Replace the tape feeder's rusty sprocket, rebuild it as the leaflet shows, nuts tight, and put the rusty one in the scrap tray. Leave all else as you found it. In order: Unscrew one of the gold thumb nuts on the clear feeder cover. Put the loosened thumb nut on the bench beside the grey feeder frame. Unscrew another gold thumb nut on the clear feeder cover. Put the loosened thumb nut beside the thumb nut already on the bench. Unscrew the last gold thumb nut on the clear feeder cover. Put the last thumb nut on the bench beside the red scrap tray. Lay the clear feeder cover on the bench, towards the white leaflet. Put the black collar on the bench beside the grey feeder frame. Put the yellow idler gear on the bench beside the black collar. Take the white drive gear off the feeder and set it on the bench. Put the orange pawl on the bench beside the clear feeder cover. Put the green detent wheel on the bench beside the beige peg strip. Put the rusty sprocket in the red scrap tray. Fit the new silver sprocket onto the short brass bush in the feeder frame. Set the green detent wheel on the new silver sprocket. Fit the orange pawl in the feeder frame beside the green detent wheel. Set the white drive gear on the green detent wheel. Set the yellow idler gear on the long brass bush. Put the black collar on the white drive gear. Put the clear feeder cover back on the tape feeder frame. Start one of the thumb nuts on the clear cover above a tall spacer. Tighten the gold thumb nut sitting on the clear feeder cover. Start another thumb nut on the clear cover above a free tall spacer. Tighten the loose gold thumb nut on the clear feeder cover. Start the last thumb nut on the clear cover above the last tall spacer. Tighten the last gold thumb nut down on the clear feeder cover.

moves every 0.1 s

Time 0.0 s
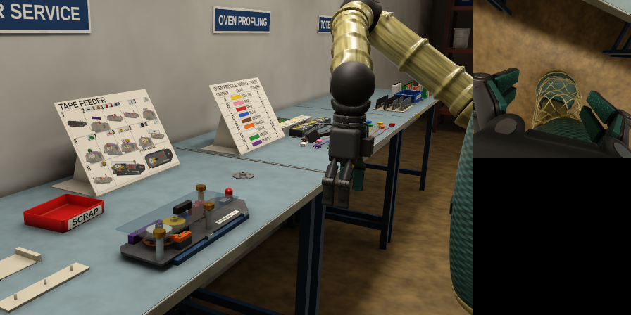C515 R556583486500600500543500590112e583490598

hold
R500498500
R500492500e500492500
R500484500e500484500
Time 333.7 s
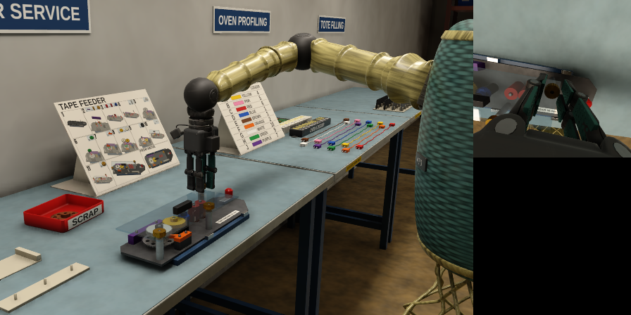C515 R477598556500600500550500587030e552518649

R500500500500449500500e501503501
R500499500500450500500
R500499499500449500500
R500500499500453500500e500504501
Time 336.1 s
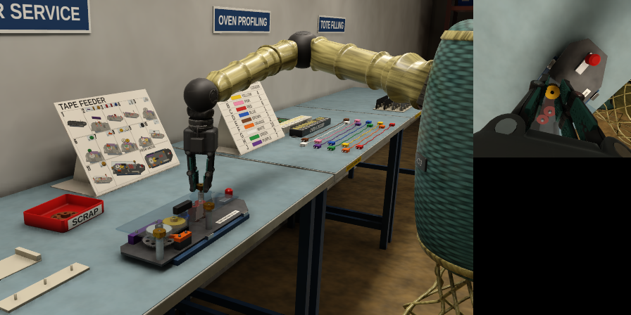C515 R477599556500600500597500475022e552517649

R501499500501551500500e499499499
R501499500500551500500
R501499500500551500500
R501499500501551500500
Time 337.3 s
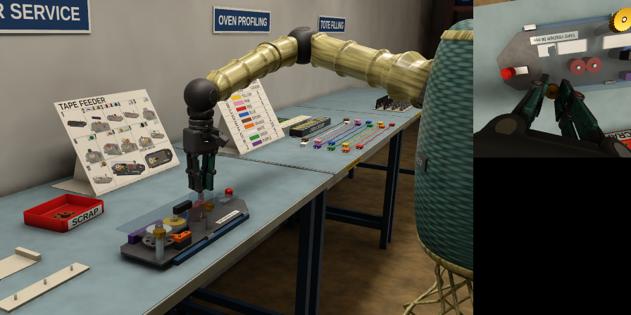C515 R477599556500600500415500447022e551513648

R501499499500550499500
R501499499500548499500e500499500
R501499499500544500500
R501499499500532500500
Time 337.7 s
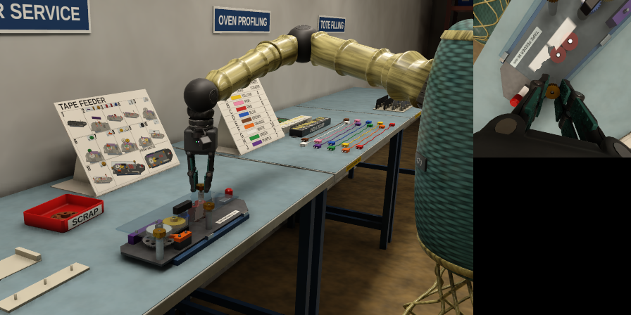C515 R477599556500600500401500513022e551512648

R501499499500516500500
hold
hold
R500499499500483500515
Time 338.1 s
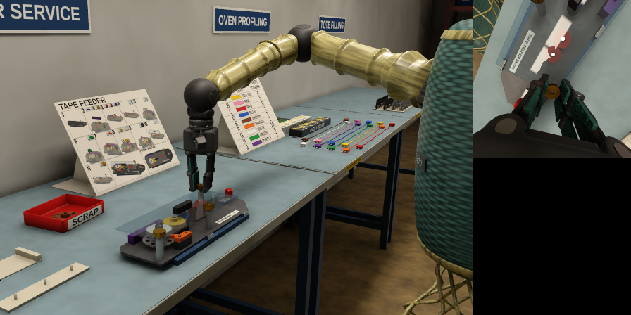C515 R477599556500600500402500518022e551512647

R500499499500466500508
R500499499500456500500e500504501
R500499500500451500500
R500500500500450500500
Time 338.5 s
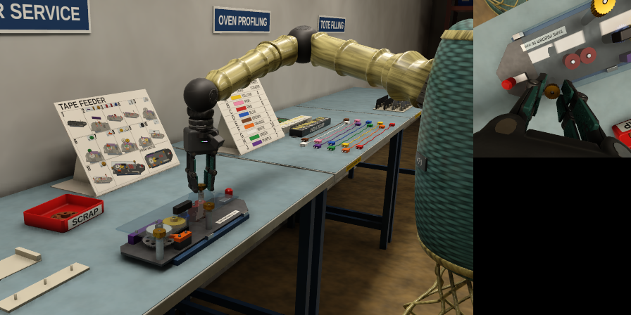C515 R477599557500600500412500452030e551513648

R500500500500449500500e500505501
R501500499500449500500
R501500499500449500500
R500500499500449500500e500504501
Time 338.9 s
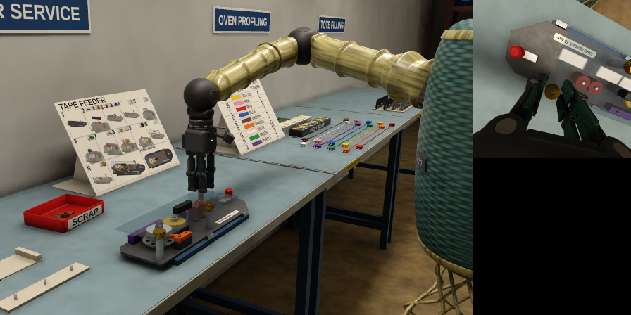C515 R477599556500600500471500404030e551514648

R500499499500449500500
R500500500500449500500
R500499500500449500500
R500499499500450500500e500506501
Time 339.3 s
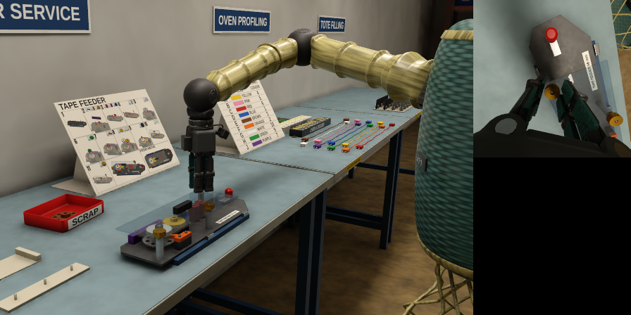C515 R477599556500600500547500412030e551515648

R500499499500450500500
R500500500500449500500
R500500500500449500500
R501500499500449500500e500503500
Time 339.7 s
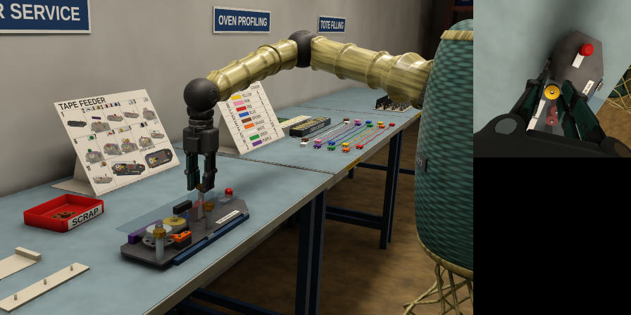C515 R477599556500600500595500469030e551516648

R501500499500449500500
R500500500500449500500
R499499500500449500500e500504501
R500500500500450500500
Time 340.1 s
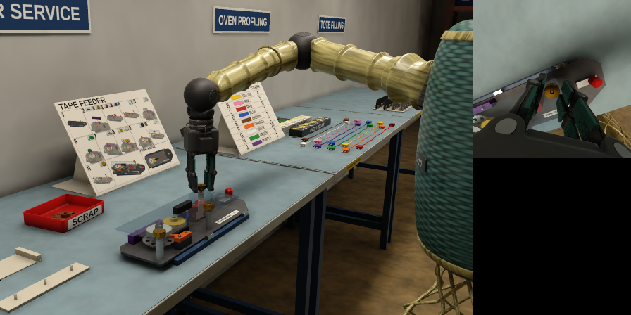C515 R477599556500600500589500545030e552518649

R500500500500449500500
R500500499500449500500
R500499499500449500500e500505501
R500499499500449500500
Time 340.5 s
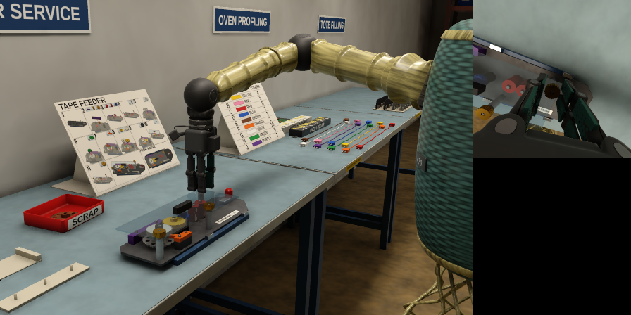C515 R477599556500600500532500595030e552519649

R501500500500450500500
R501500500500450500500
R500499499500453500500e500502500
R500499499500458500500
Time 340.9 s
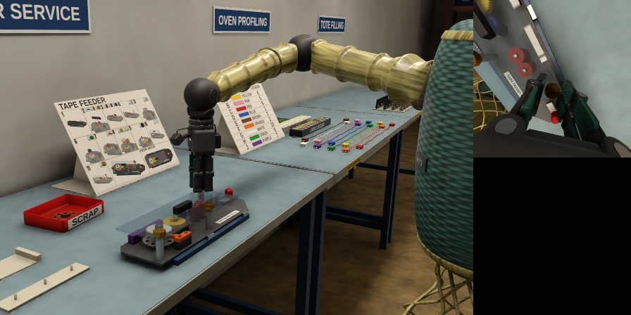C515 R477599556500600499461500592030e552519649

R500500500500472500500
R500500500500489500500
hold
hold
